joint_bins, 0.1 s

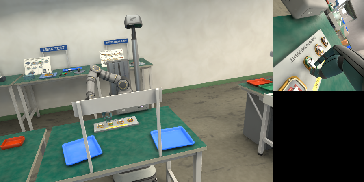R joints 105 57 67 111 -20 64 -122, 316 -188 47, 16 0 -99, 1 100 1, 4, tips 13 27 105, 13 52 106, 5 36 62. Torso joints 575. Base. Camera 1732 -243 777, -92 19 -34, 24 97 -9

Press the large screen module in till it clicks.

119 131 122 111 126 140 129 0 128 129 128 128 127 128 128 128 128 128 128 128 128
